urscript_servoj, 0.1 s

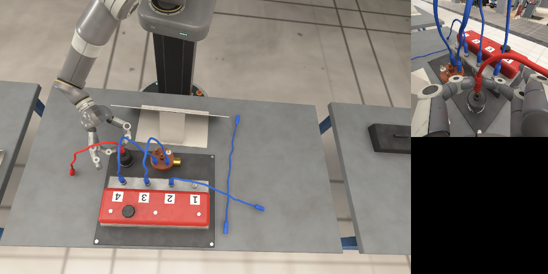R joints 2 59 -31 108 72 104 -99, 650 -31 174, 54 73 -42, 81 -58 1, 10, tips 0 -20 158, 30 93 177, 0 13 161, -30 93 177. Torso joints 899. Base. Camera 955 244 1055, -43 2 -90, -18 98 11
servoj([0.0274, 1.0289, -0.5479, 1.8825, 1.2626, 1.8163, -1.7340])
rq_move(237)
set_thumb([0.000, -0.020, 0.158])
set_index([0.030, 0.093, 0.177])
set_middle([0.000, 0.013, 0.161])
set_ring([-0.030, 0.093, 0.177])
set_torso([0.899])
set_base([0.000, 0.000, 0.0000])

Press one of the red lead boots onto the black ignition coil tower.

servoj([0.0298, 1.0298, -0.5479, 1.8819, 1.2613, 1.8167, -1.7361])
rq_move(255)
set_thumb([0.000, -0.010, 0.153])
set_index([0.030, 0.094, 0.177])
set_middle([0.000, -0.003, 0.152])
set_ring([-0.030, 0.094, 0.176])
set_base([0.000, 0.000, 0.0001])
